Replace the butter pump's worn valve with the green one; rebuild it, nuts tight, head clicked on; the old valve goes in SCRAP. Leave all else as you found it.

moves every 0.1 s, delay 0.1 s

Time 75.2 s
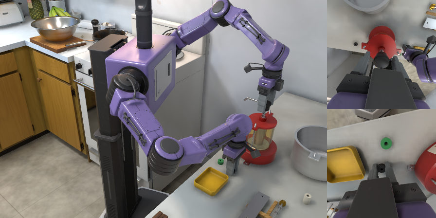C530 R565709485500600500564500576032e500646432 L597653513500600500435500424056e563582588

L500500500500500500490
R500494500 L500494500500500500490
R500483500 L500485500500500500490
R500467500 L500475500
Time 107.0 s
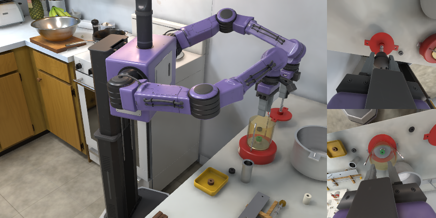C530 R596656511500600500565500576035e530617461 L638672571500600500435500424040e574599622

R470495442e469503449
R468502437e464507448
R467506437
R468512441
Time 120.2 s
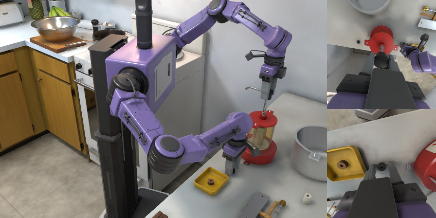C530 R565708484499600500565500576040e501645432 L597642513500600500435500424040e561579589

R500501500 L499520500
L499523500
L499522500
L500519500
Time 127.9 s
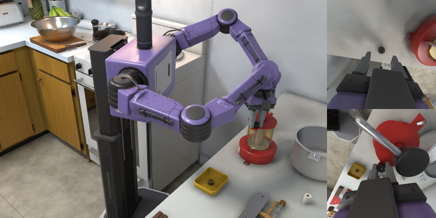C530 R587666501500600500599500489024e523632450 L612695555500600500434500424060e574599618

R500501498500575500500
R500501498500575500500
R500501498500575500500
R500501498500575500500
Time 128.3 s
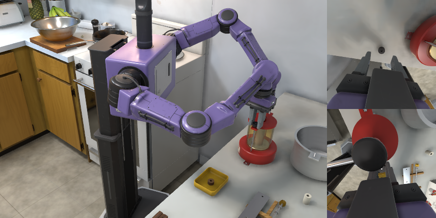C530 R587666501500600500556500417024e524637452 L612695555500600500434500424060e574599618

R500501498500573500500
R500501498500569500500
R500501499500552500500
R500501499500530500500
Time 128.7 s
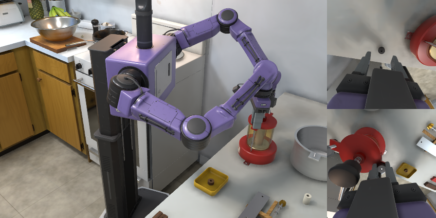C530 R587666501500600499476499403024e524644456 L612695555500600500434500424060e574599618

hold
hold
hold
R500501499500499500510
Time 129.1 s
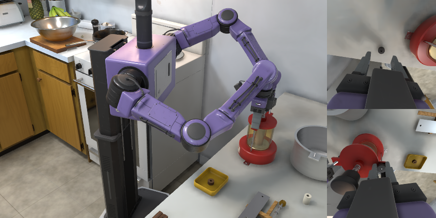C530 R587666501500600500460500409024e524646457 L612695555500600500434500425060e574599618

R500501499500494500508
R500500499500476500500
R500499500500455500500
R500499500500439500500
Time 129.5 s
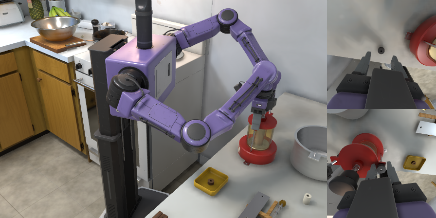C530 R587667501500600500473499404032e524645456 L612695555500600500434500425060e575599618

R500499500500432500500
R499499500501430500500
R500499500501429500500
R500500500500429500500
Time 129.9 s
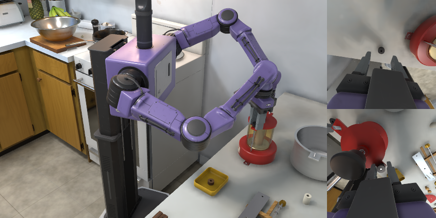C530 R587666501500600500549500413032e524640453 L612695555500600500434500425060e574599618

R500500500500429500500
R500500500500429500500
R500499500500429500500
R500500500500429500500
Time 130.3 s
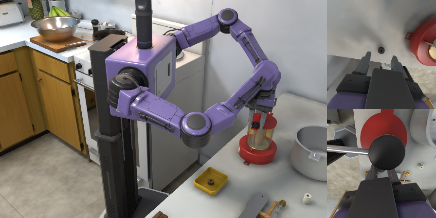C530 R587666501500600500598500479032e524634451 L612695555500600500434500424060e574599618

R499500500500429500500
R499500500500429500500
R500499500500429500500
R500499500500429500500
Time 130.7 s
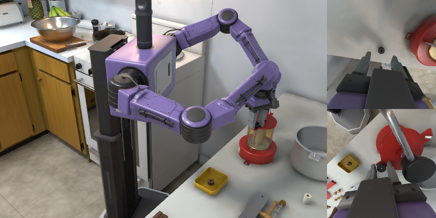C530 R587666501500600499581500558032e523628449 L612695555500600500434500424060e574599618

R500499500501429500500
R500500500501428500500
R500500500500428500500
R500500500500429500500e500488500
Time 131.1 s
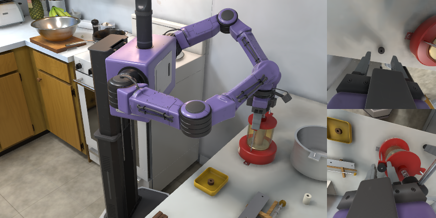C530 R587666501500600500511500599032e522622448 L612695555500600500434500424060e574599618

R500499500500429500500
R500500500501429500500
R500500500500429500500
R500500500500429500500
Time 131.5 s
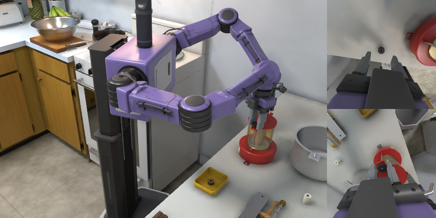C530 R587666501500600500433500575032e522618448 L612695555500600500434500424060e575598618

R500499500500429500500
R500499500500429500500e498491500
R500499500501429500500
R500500500500428500500
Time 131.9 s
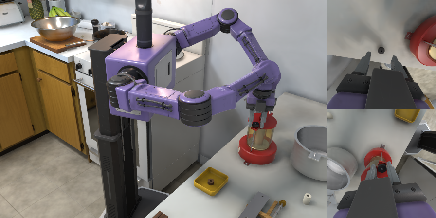C530 R587666501500600499400500501032e522614448 L612695555500600500434500425060e575598618

R500500500500428500500
R500500500500428500500
R499500500500433501500
R500500500500452500500
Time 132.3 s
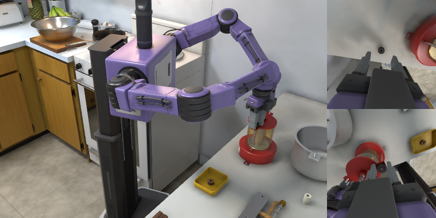C530 R587666501500600500433500426032e521610449 L612695555500600500434500425060e574598618

hold
R500500500500491500500
hold
hold
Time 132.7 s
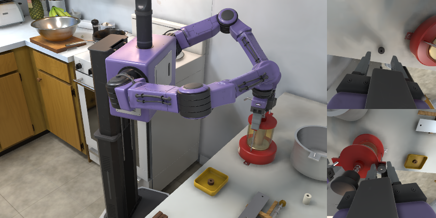C530 R587666501500600500460500409032e521609449 L612695555500600500434500424060e574598618

hold
R500499500500502500468
R500500500500506500500
R499500499500524500500e500506498
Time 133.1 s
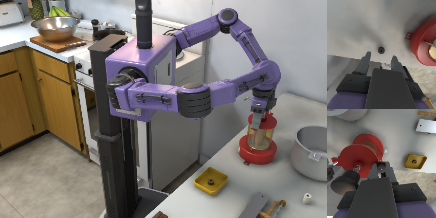C530 R587666501500600499458499409024e521609449 L612695555500600500434500424060e574598618

R499500499500545500500
R499500499500561500500
R499500500500568500500
R500500500500571500500e501513498
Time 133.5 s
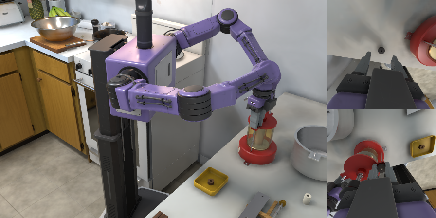C530 R587666501500600500414500449024e521612448 L612695555500600500434500424060e574599618

R500500500500572500500
R500500500500572500500
R500500500500571500500
R500499500500571500500
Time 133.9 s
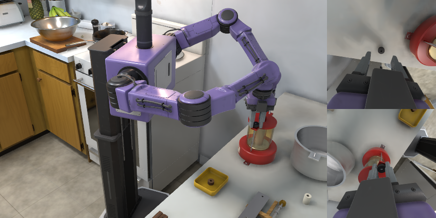C530 R586666501500600500405500530024e522616448 L611695555500600500434500424060e574598618

R501499500500571500500
R501499500500572500500e502513501
R501499499499572500500
R501499499500572500500
